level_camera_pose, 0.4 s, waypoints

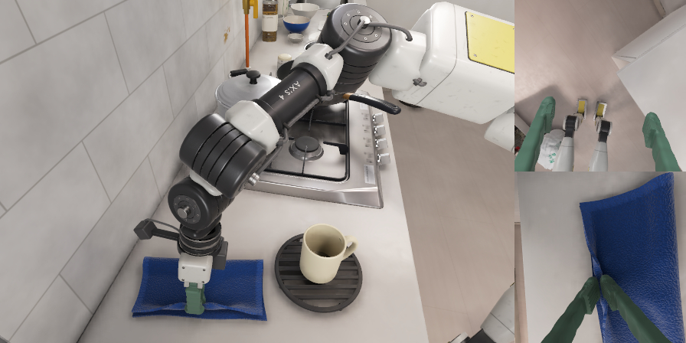R -113 565 259, -15 97 -17, 1 18 98, 2. L 323 420 14, 0 100 0, -55 0 84, 124. Camera 1456, 0 67 74, 100 0 0
R472641315485597483501518598002 L581605254500600500445500584124

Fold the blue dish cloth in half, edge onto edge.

R472641315485597482501518598022
